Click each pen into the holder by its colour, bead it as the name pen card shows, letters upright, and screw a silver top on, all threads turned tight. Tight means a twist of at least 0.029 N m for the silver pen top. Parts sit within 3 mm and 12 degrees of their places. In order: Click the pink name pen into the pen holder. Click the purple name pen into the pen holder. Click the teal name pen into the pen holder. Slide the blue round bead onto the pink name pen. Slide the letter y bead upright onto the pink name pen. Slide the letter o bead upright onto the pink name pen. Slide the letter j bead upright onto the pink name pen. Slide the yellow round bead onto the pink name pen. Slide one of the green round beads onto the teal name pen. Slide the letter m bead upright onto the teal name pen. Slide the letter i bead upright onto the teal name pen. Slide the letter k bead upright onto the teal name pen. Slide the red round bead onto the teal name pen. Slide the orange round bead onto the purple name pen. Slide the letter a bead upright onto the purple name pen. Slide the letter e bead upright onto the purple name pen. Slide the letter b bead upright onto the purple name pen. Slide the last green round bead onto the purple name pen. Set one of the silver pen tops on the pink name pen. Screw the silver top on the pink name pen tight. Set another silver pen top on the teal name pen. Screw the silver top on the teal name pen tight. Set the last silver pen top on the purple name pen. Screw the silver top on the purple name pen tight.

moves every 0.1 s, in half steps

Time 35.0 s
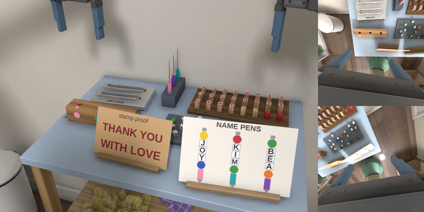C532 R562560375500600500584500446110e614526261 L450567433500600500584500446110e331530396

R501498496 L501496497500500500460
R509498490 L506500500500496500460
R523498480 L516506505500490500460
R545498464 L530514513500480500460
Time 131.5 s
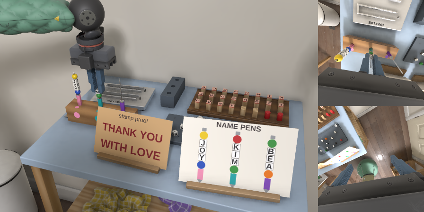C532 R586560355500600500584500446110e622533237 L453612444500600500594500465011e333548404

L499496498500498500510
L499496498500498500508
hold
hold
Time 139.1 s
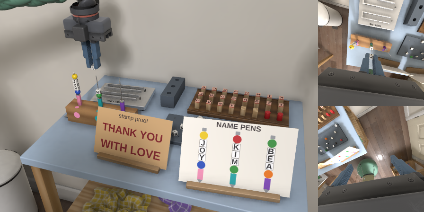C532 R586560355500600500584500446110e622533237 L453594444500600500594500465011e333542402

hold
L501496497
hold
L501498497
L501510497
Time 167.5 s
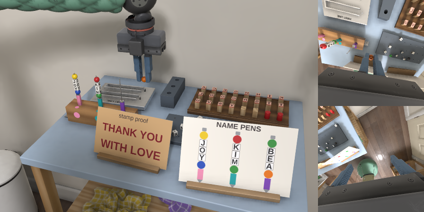C532 R586560355500600500584500446110e622533237 L484599435501600500595499468014e362534410

L408456523
L427472514e449506486
L450488508
L478494503
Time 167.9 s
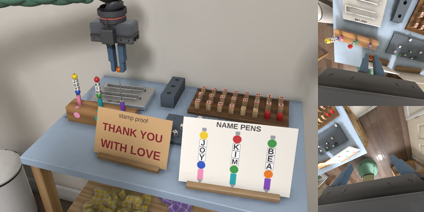C532 R586560355500600500584500446110e622533237 L469594438500600500595499468014e347536406

L496498499
hold
hold
hold
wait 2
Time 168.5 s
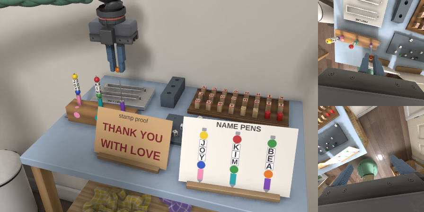C532 R586560355500600500584500446110e622533237 L469594438500600500595500468014e346536406

L501496496
hold
hold
hold
L499510498
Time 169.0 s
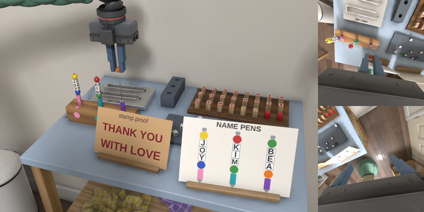C532 R586560355500600500584500446110e622533237 L470594438500600500595500468014e347536406

L501524497
L501526497
L499518498
L499526498
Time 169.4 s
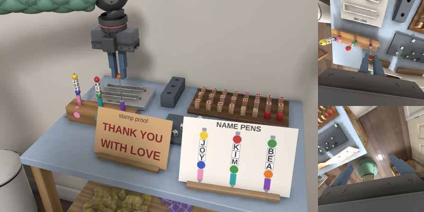C532 R586560355500600500584500446110e622533237 L470599438500600499595500468014e347538407

L499538498
L499542498e511514509
L499538498e513510508
L499534496
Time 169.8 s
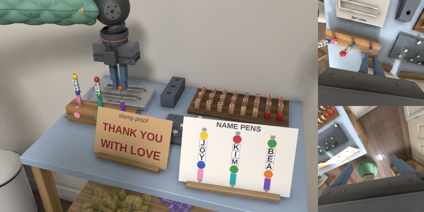C532 R586560355500600500584500446110e622533237 L470608438500600500595500468014e347541408

L499530496
L499526498
L499520498
L499512498
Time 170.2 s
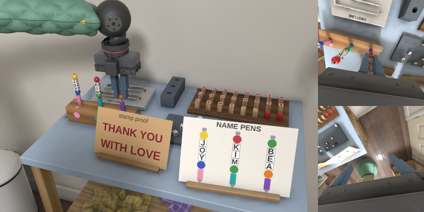C532 R586560355500600500584500446110e622533237 L470615438500600499595500468014e347544409

L499504498
L499500498
hold
hold
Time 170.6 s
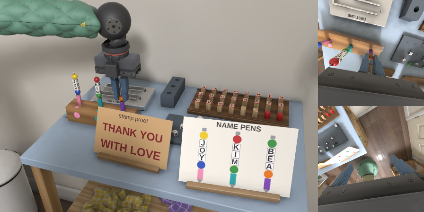C532 R586560355500600500584500446110e622533237 L470616438500600500595500468014e347544409

L501498497502500499510
L501498497502500499506
L499496496
hold
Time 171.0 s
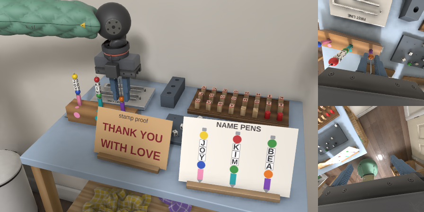C532 R586560355500600500584500446110e622533237 L470616438500600500595500468020e347544409

L499494498
L499482498
L499462498
L501432497e514474497
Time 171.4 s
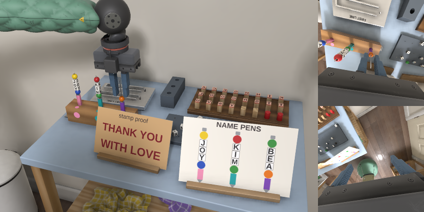C532 R586560355500600500584500446110e622533237 L470613438500600500595500468020e347543408

L503410497500502500500e517464494
L513408489500508500500e525468498
L528422482500518500500e537474504
L541466478500526500500e551484512
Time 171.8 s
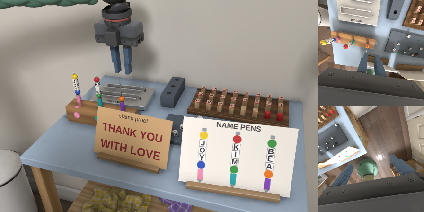C532 R586560355500600500584500446110e622533237 L474593435501600500591499459020e349536407

L550508474500532500500
L554540473500536500500
L552556472500536500500
L553562469500534500500e565520522
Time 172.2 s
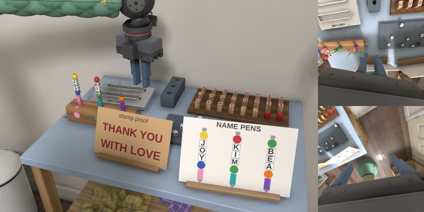C532 R587560356500600500584500446110e622533237 L486604430500600500577500437020e359537411

L554564471500534500500e566520522
L554564471500534500500e566526522
L552564472500534500500e566530522
L550566473500534500500e566532520
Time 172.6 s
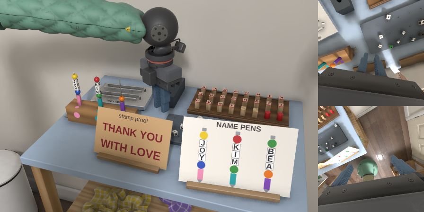C532 R587560355500600500584500446110e622533237 L498619424499600500558500418020e372541415

L546562474501532497500e563532517
L533552480501522497500
L519536487500514500500
L506516494500506500500
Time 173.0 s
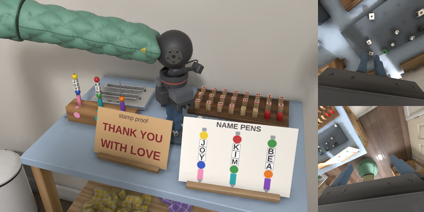C532 R587560355500600500584500446110e622533237 L505629421500600500545500411020e381546417

hold
hold
hold
hold
L498498501
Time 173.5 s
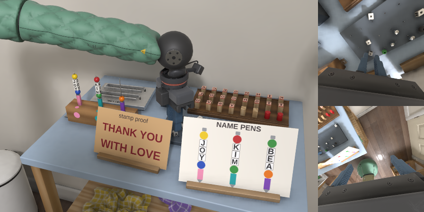C532 R587560355500600500584500446110e622533237 L505629421500600500545500411020e381546417

L496498501
L497498503
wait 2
L497498499
hold
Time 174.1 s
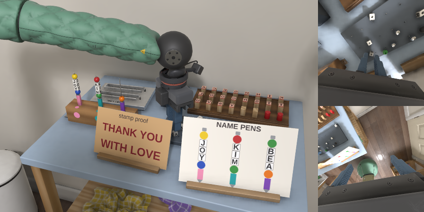C532 R587560355500600500584500446110e622533237 L505630421500600500545500411020e381547418

L497502499
L499510498
L501518497
L500520500
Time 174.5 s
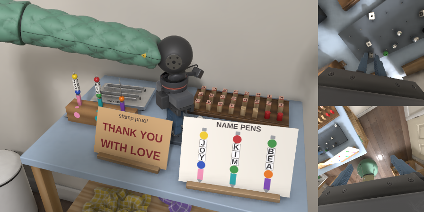C532 R587560355500600500584500446110e622533237 L505633421500600500545500411020e381548418

L498516501
L497506499
hold
L497496499500500500481
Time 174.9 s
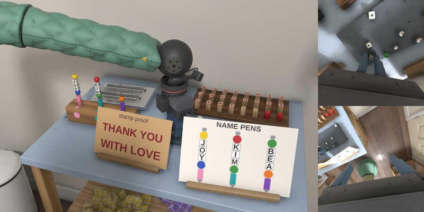C532 R587560355500600500584500446110e622533237 L505635421500600500545500411020e382549418

L497498499
hold
hold
L497496499
L497482499
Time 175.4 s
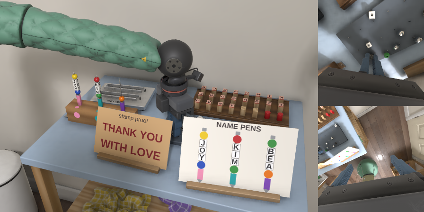C532 R587560355500600500584500446110e622533237 L505635421500600500545500411011e382549418

L494462502500498500500e503486497
L476438510500486500500e483476493
L458420519500474500500e463474489
L444418523500468500500e456476488
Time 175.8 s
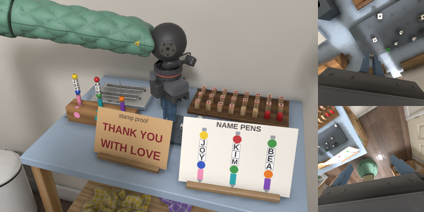C532 R587560355500600500584500446110e622533237 L500623423500600500554500416011e376544416

L437420527500464500500e449478486
L438424529500464500500e446480484
L438426529500464500500e453484484
L438426529500464500500e456484483
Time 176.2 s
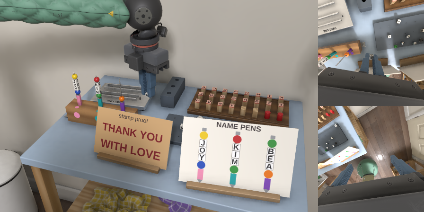C532 R586560355500600500584500446110e622533237 L489608429500600500572500431011e361538412

L439428527500462500500e458484482
L439442527500464500500e463490485
L441458526501466502500
L454480520501472502500
